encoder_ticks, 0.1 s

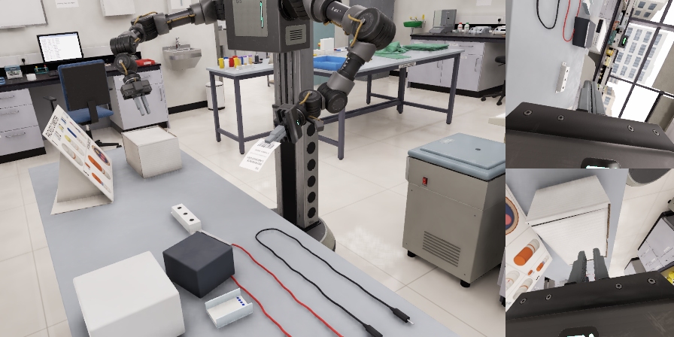R joints 80 29 -95 76 -54 15 54, 600 -131 207, 0 53 -85, -100 8 5, 14. L joints 51 75 -113 102 49 -29 -14, 531 538 210, 94 12 -31, 31 4 95, 0. Torso joints 887. Base. Camera 1249 1352 580, -57 -72 -38, -76 64 -6
2953,2377,967,2914,1429,2219,2662,14,2632,2899,765,3213,2605,1713,1894,0,887,0,0,2048

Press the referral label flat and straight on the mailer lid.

2974,2340,924,2793,1421,2230,2606,14,2660,2851,741,3295,2654,1635,1797,0,887,0,0,2048
